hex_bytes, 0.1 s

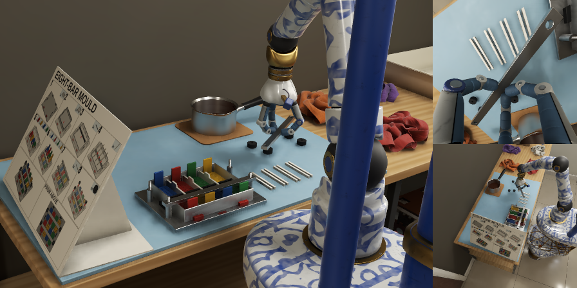R 172 601 1402, 1 100 1, -93 0 36, 10, tips 0 -21 132, 4 7 132, -8 7 131. Base. Camera 701, 2 41 91, 100 -4 0

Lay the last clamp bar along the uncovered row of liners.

8A18927EA80E80A5ACFFF800800800800800800800800800800800800
